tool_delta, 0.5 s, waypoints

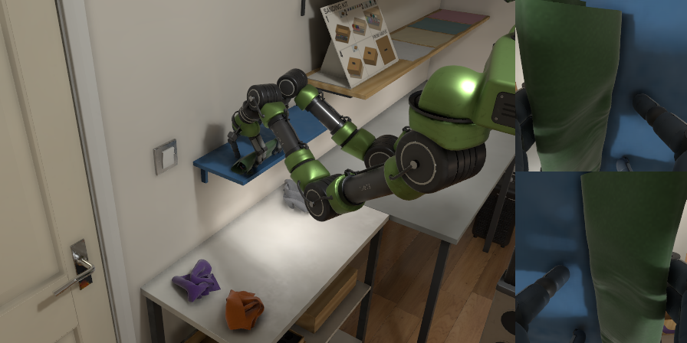R 39 745 1463, -6 100 -6, 80 1 -60, 60, tips 0 -39 146, 12 39 147, -12 38 147. L -23 745 1380, 4 100 7, -80 -1 60, 59, tips 0 38 146, 12 -39 147, -12 -37 147. Camera 1093, 1 50 87, 100 -1 0

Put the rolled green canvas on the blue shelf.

R500492500500500500512t500493500i500507500m500506500 L500507500500499500513t500507500i500492499m500493500
